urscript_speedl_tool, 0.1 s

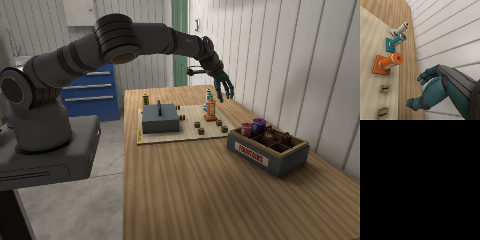R 170 244 796, 23 96 -18, 63 0 78, 46, tips 13 10 105, 18 69 105, 3 69 106. Base. Camera 370, 0 39 92, 100 1 0

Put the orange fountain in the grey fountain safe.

speedl(in_tool([0.143, 0.113, -0.061, -0.34, -0.29, -0.72]), a=5)
rq_move(107)
set_thumb([0.000, 0.000, 0.000])
set_index([0.000, 0.000, 0.000])
set_middle([0.000, 0.000, 0.000])
set_base([0.000, 0.000, 0.00])
